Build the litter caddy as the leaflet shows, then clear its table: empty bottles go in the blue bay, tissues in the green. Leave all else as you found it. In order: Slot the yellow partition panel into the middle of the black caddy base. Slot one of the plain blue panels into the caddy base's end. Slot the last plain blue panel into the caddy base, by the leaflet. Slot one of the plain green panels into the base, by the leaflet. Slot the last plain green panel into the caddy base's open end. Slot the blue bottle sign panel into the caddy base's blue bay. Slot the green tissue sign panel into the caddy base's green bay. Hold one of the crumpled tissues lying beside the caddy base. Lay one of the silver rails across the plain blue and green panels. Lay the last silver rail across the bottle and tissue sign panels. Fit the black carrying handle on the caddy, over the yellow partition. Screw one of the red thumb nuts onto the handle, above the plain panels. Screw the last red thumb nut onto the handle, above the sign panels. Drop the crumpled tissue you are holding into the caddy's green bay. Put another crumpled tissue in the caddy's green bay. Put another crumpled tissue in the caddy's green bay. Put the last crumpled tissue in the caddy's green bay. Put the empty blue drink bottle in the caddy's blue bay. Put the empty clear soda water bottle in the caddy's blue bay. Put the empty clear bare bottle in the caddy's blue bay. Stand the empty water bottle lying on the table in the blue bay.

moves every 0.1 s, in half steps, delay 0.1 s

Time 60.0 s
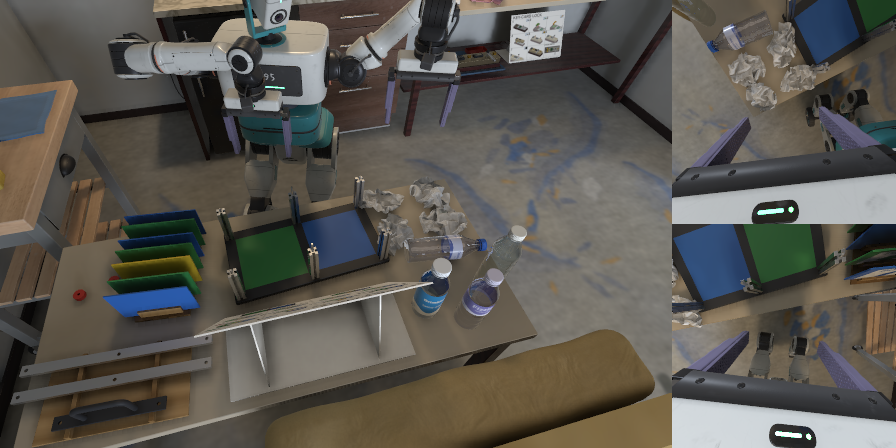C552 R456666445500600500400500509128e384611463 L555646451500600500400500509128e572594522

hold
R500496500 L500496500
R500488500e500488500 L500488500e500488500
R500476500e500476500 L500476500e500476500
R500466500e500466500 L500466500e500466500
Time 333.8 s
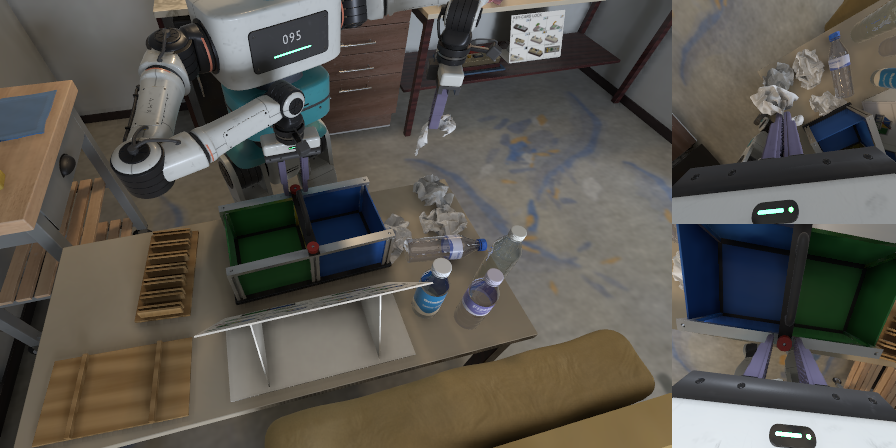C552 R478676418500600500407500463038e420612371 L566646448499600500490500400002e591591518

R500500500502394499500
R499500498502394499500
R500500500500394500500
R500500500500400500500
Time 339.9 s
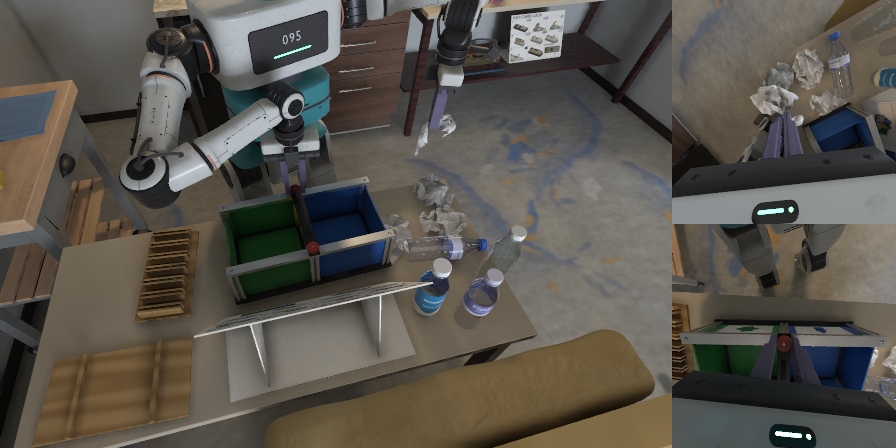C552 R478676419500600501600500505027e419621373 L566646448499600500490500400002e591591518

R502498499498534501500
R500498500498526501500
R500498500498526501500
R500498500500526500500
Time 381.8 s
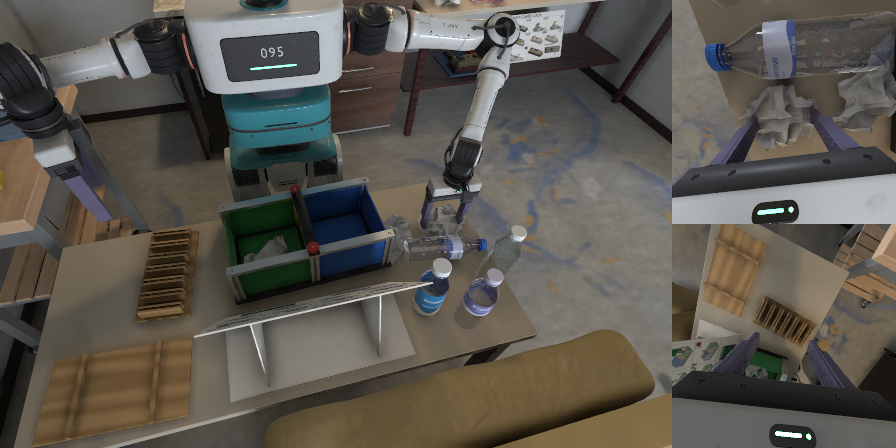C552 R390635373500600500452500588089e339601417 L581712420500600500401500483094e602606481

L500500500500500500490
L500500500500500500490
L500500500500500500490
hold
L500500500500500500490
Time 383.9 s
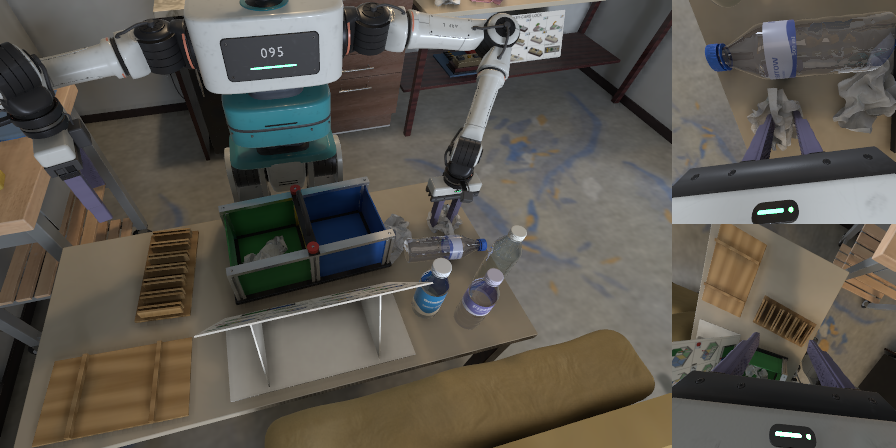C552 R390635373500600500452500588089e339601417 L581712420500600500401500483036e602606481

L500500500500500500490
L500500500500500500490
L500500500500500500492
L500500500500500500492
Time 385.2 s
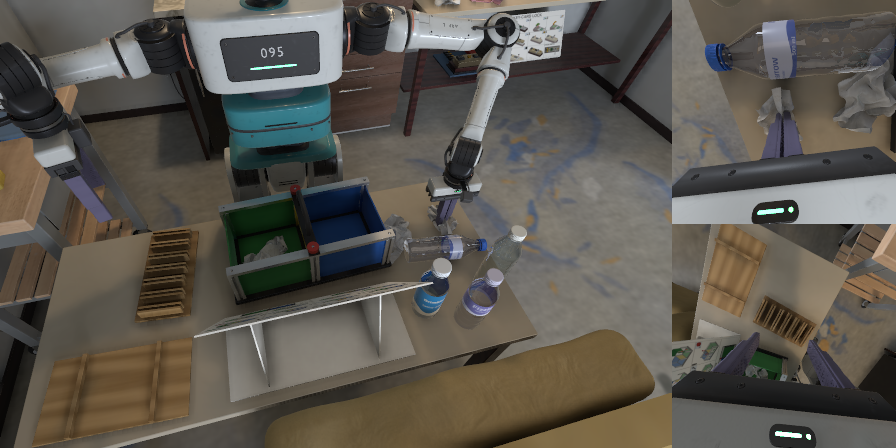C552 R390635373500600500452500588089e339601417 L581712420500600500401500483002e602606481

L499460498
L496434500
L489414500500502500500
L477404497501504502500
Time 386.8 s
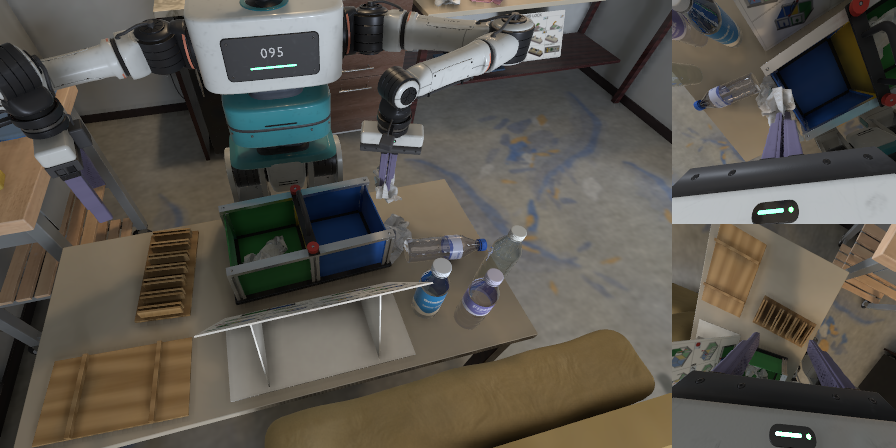C552 R390635373500600500452500588089e339601417 L531662409501600500401501514002e595592448

L400466478499518503500
L400464478501518502500
L400464478501518502500
L400466478499518503500e415474436
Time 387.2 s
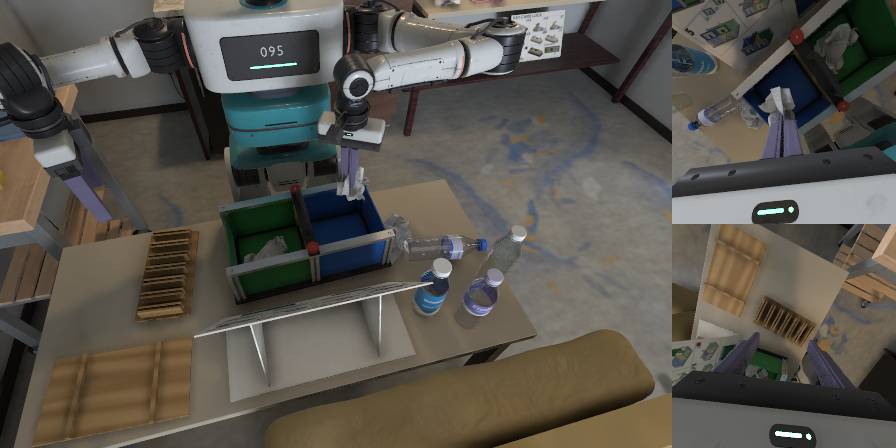C552 R390635373500600500452500588089e339600417 L509654404501600500404501527002e580586427

L400466478498518501500e414472445
L400464478498518501500e408474451
L400466478501518502500e407478458
L400472478501518502500
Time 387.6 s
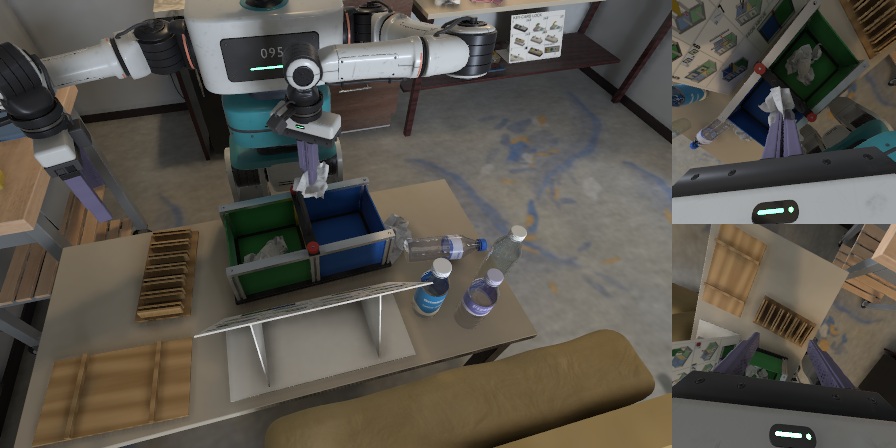C552 R390635373500600500452500588089e339601417 L487647399501600500408501540002e560580414

L400480478498518501500
L405504479498518501500
L414530481499516503500
L436564485499512503500
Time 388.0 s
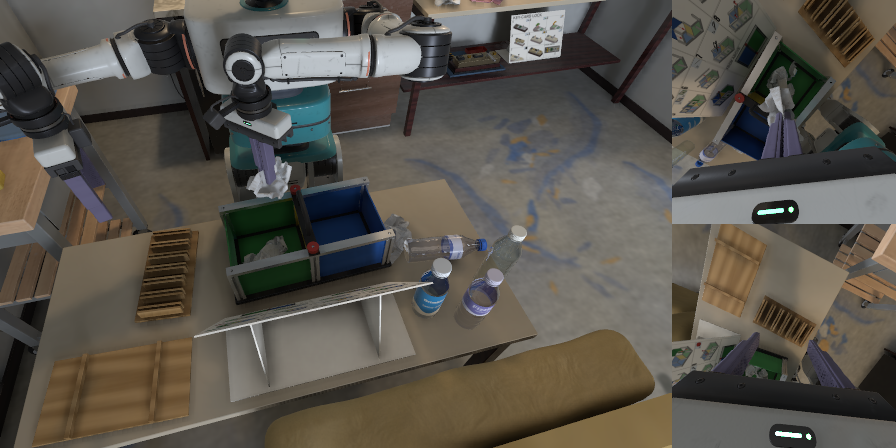C552 R390635373500600500452500588089e339601417 L465643395501600500415501552002e538578407

L459590489498508501500
L480602493498504501500
L492602497e494548492
L499594498e498540494
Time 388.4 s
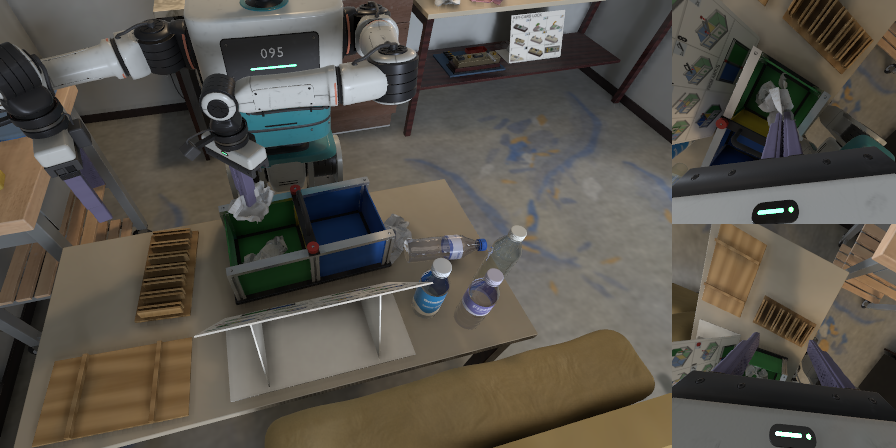C552 R390635373500600500452500588089e339601417 L454661392501600500418501558002e528588403

L500582500
L500576500
L500574500
L502572499
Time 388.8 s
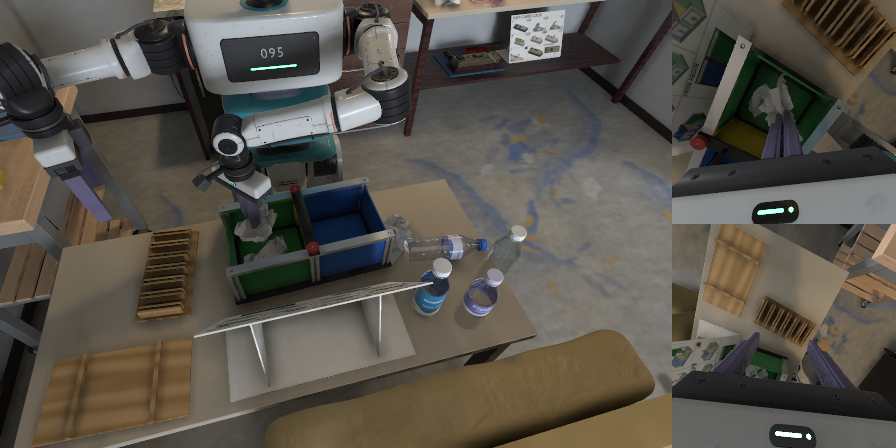C552 R390635373500600500452500588089e339601417 L454678392500600500418500557002e527597402

L502570499
L500556500
L500538500
L500518500
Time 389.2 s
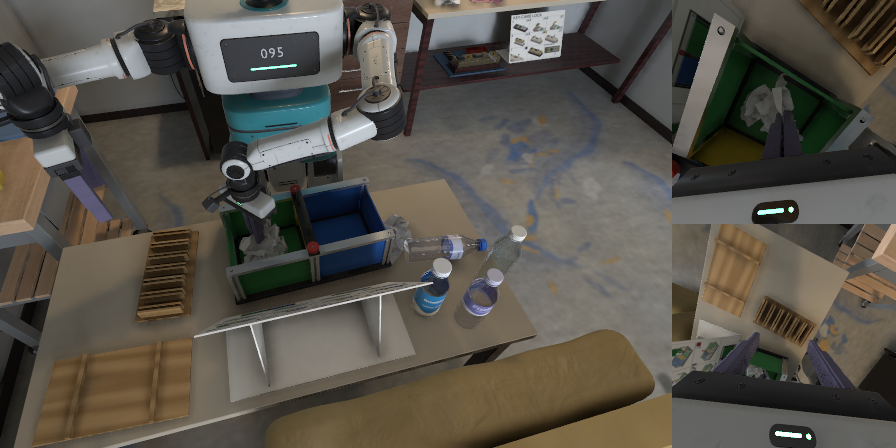C552 R390635373500600500452500588089e339601417 L454694392500600500418500557002e525605402

hold
L500500500500502500500
hold
hold
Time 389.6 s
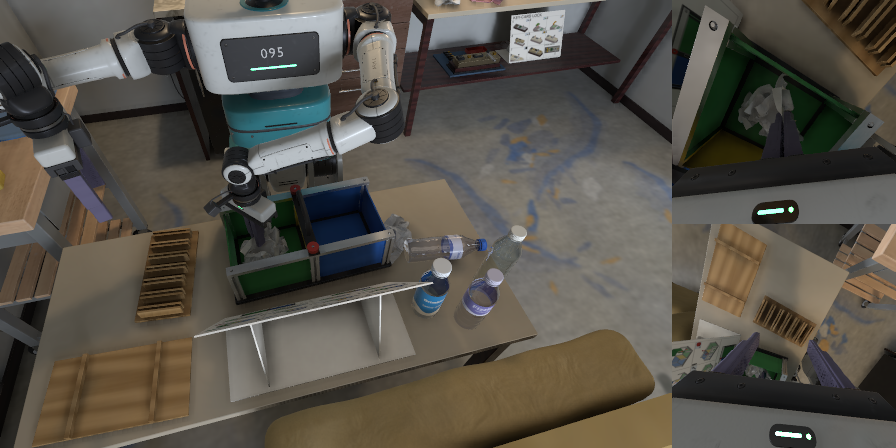C552 R390635373500600500452500588089e339601417 L454697392500600500418500558002e525606402

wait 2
L500500500500500500540
L500500500500500500540
L500500500500500500540
L500500500500500500540
L500500500500500500540
L500500500500500500540
L500500500500500500533
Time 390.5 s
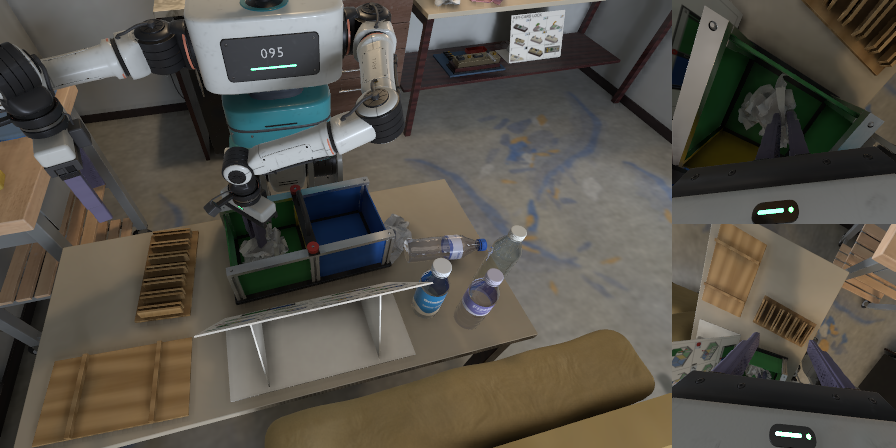C552 R390635373500600500452500588089e339601417 L454697392500600500418500558023e525606402

hold
hold
hold
hold
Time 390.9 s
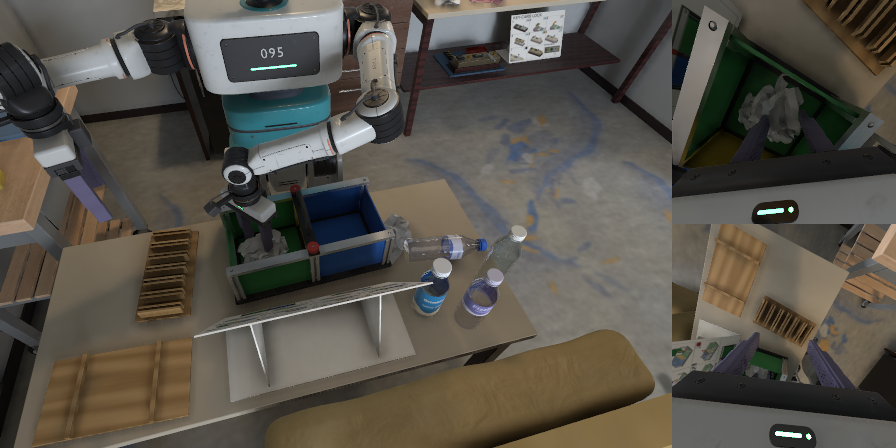C552 R390635373500600500452500588089e339601417 L454697392500600500418500558056e525606402

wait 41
L500480500
L500458500
L500430500
L501410502
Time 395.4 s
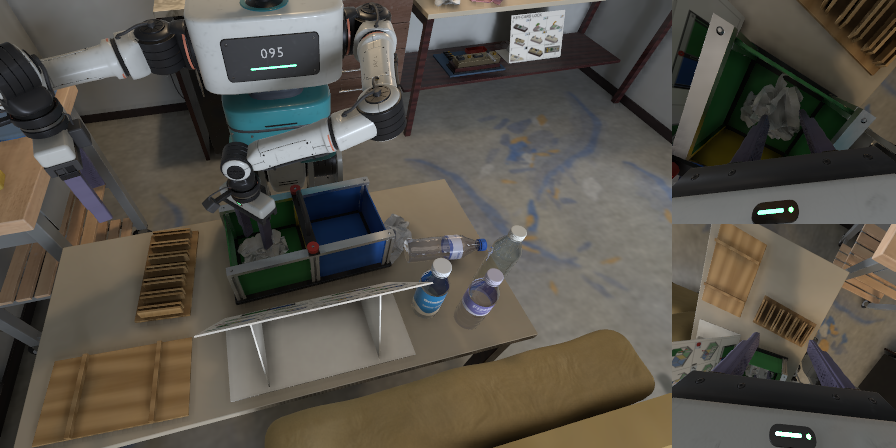C552 R390635373500600500452500588089e339601417 L454692392500600500418500558056e526604402

L503398501
L505394502
L519396505500498500500
L538404508498496501540
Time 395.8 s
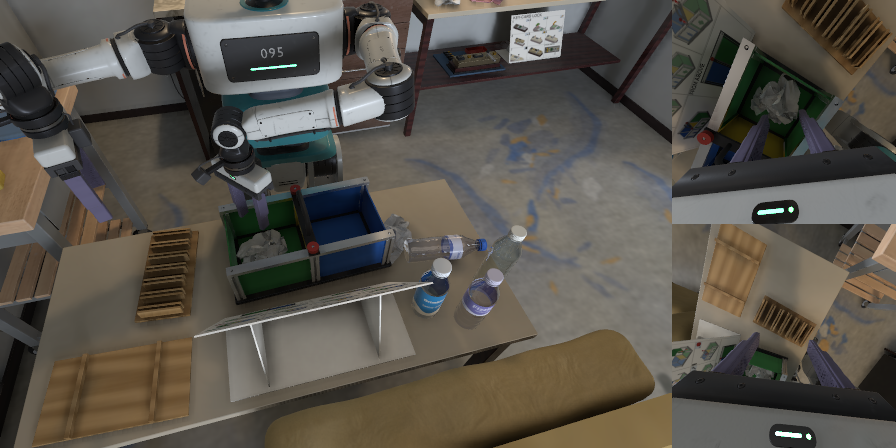C552 R390635373500600500452500588089e339601417 L455671392500600499418500558056e529592403

L563424515498496501500
L584448519499494503500
L598478522499492503500
L605502524498492501500e607496538
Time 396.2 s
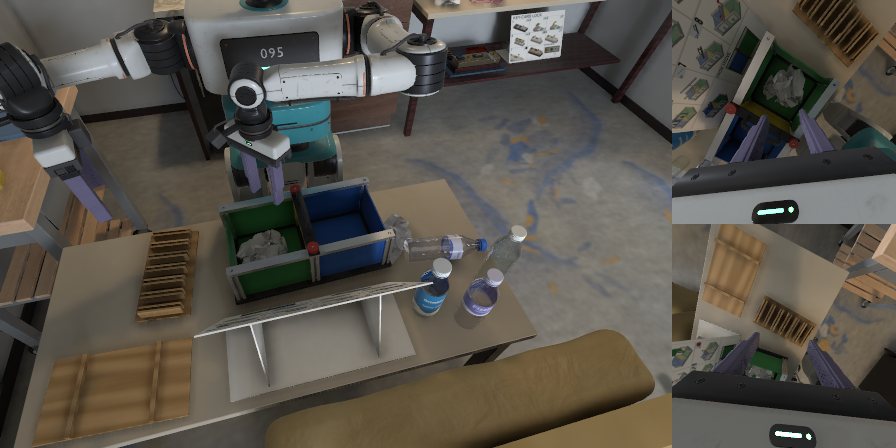C552 R390635373500600500452500588089e339601417 L468653395498600497417500555058e543583407

L605516524496492502500e606502547
L605522524496490502500
L605524524498490501500
L605524524498492501500
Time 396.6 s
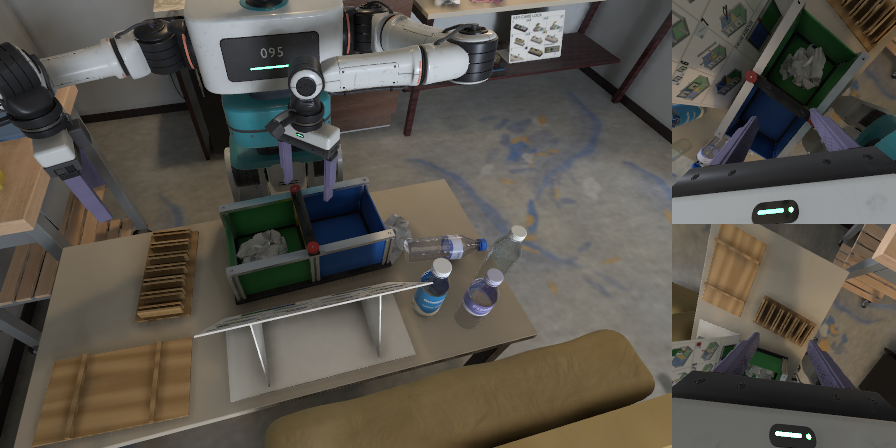C552 R390635373500600500452500588089e339601417 L491655401496600494413500549096e567584417

L605524524496492502500
L603524524496492502500
L605522524497492499500e574518606
L605522524497492499500
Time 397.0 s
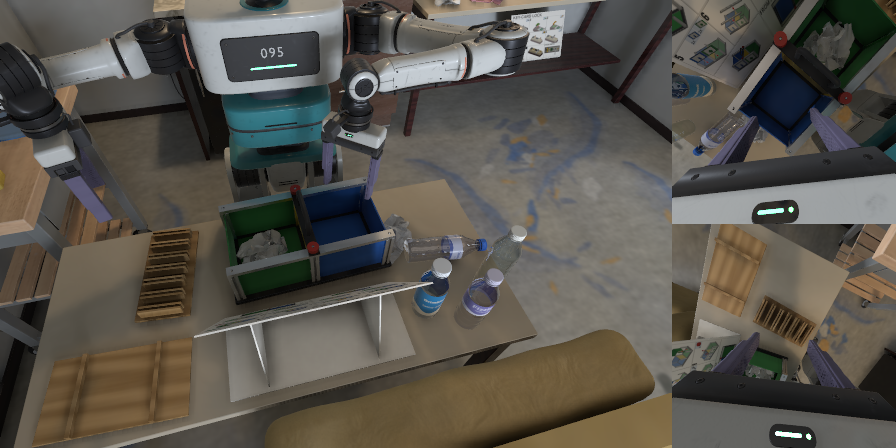C552 R390635373500600500452500588089e339601417 L514661406495599491410499544096e588590437

L602528523496490500500
L598538522496490502500
L586556521498494501500
L571574516497494499500
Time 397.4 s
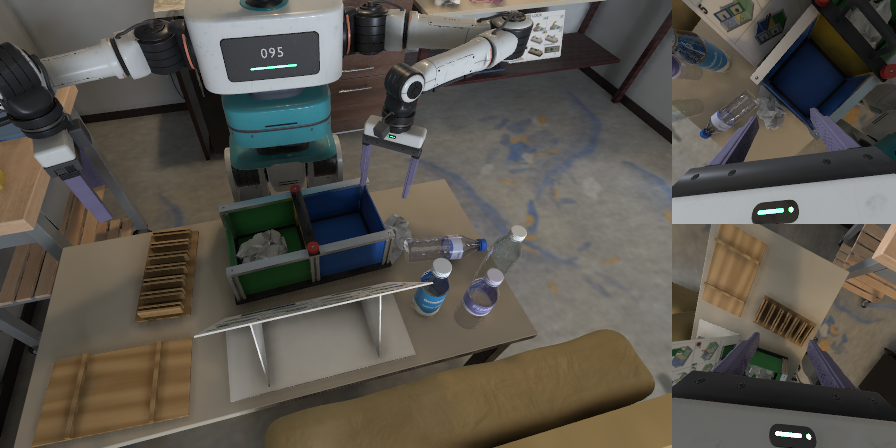C552 R390635373500600500452500588089e339601417 L534666410495599487408500538096e600597464

L547584509
L526582505
L512564502
L504542500
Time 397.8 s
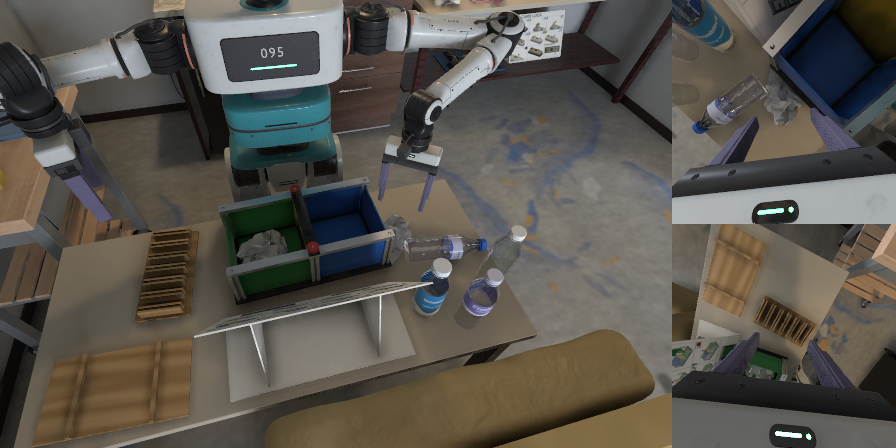C552 R390635373500600500452500588089e339601417 L547682414494599486406500535096e602602476

L500520500
hold
hold
hold
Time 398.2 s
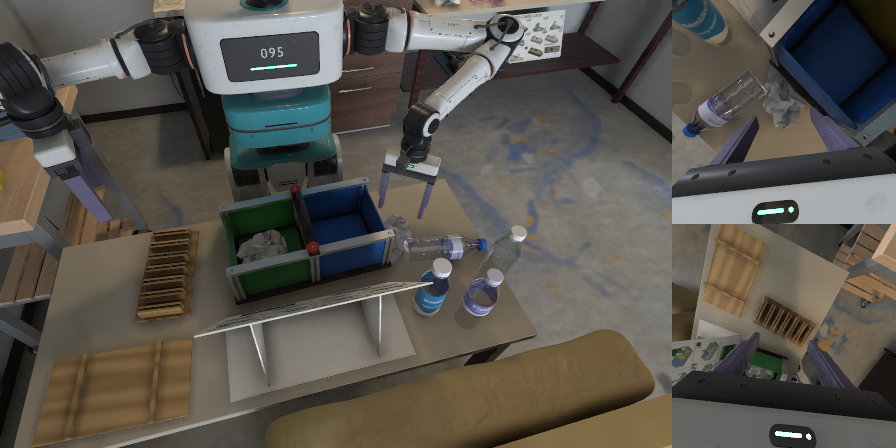C552 R390635373500600500452500588089e339601417 L548690414495599486406500535096e602604475

L502512499
L504528498
L502542499
L501548497e499506481
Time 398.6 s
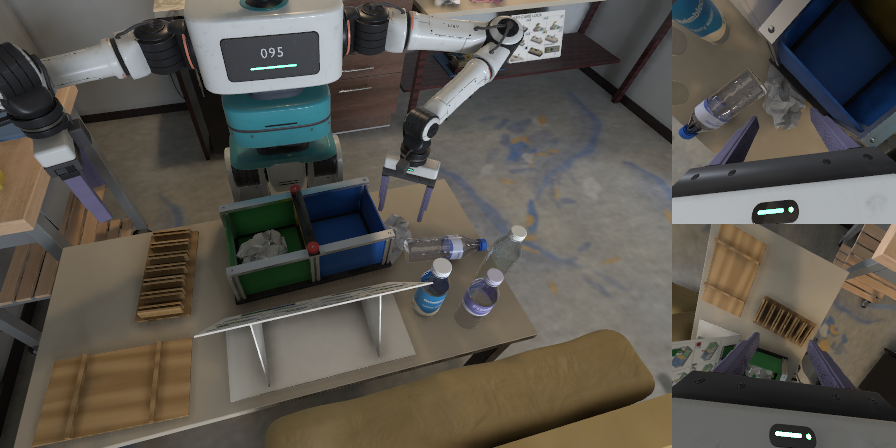C552 R390635373500600500452500588089e339601417 L548694413495599486406500535096e602604474

L500546496
L500542494
L498542494
L498538494
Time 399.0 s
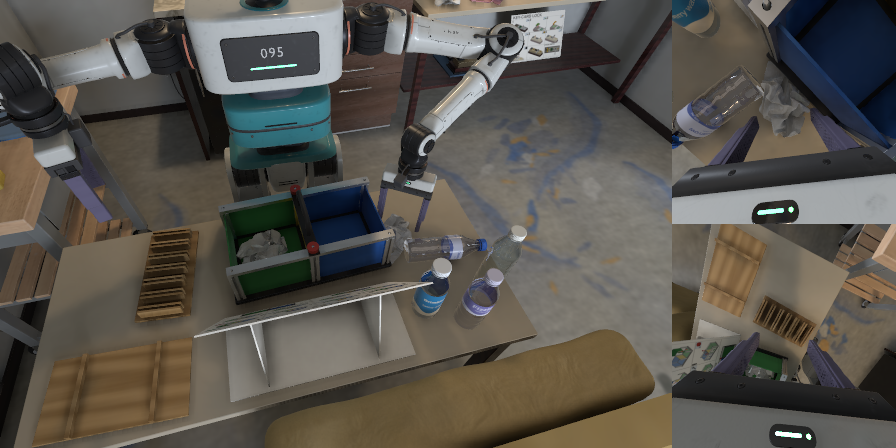C552 R390635373500600500452500588089e339601417 L548705412495599486406500535096e601607470

L498532496
L498524496
L501512497
L500504500
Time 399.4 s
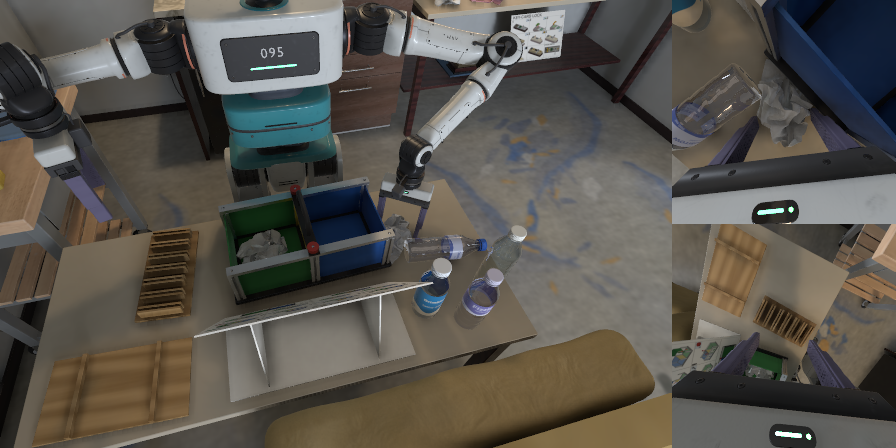C552 R390635373500600500452500588089e339601417 L548711411495599486406500535096e600609466

hold
L500500500500500500490
L500500500500500500490
L500500500500500500490
L500500500500500500490
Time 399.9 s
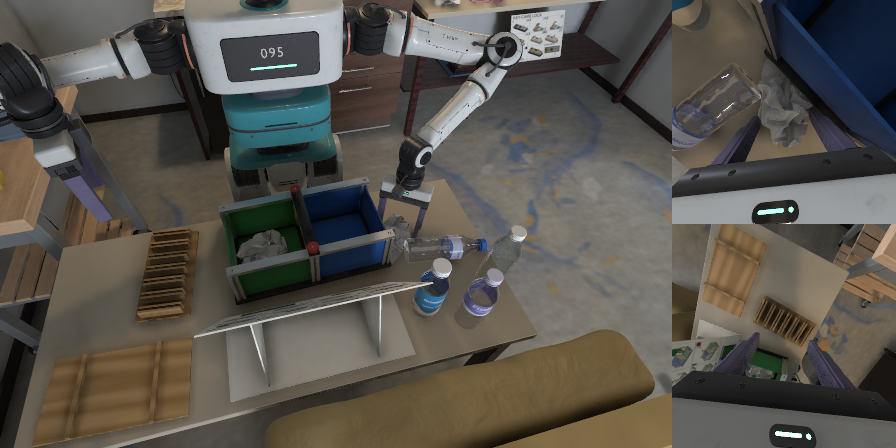C552 R390635373500600500452500588089e339601417 L548711412495599486406500535086e600609466

L500500500500500500490
L500500500500500500490
L500500500500500500490
L500500500500500500490
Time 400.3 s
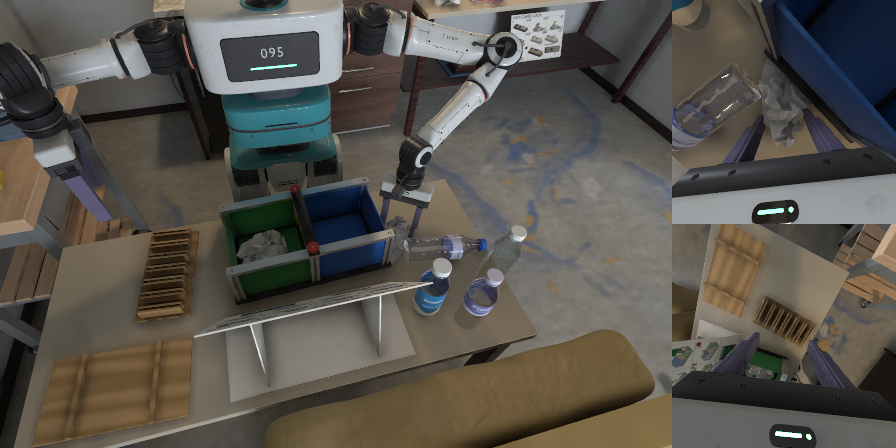C552 R390635373500600500452500588089e339601417 L548711412495599486406500535066e600609466

L500500500500500500490
L500498500500500500490
L500498500500500500490
L500500500500500500490
